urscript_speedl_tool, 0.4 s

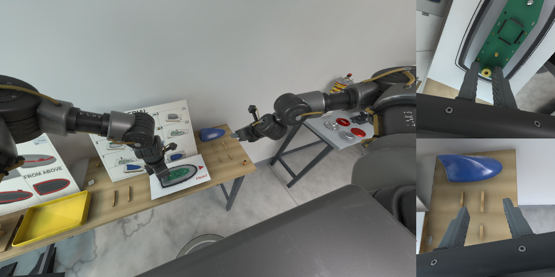R 141 481 458, -35 74 57, 86 0 52, 50. L -195 567 280, -1 100 0, 59 0 -81, 20. Base. Camera 626, 0 75 66, 100 0 0

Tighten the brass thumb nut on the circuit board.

speedl(in_tool([0.000, 0.000, 0.000, 0.00, 0.00, 0.00]), a=5) # right
rq_move(139) # right
speedl(in_tool([0.000, 0.001, 0.000, -0.01, 0.00, -2.13]), a=5) # left
rq_move(208) # left
set_base([0.000, 0.000, 0.000])
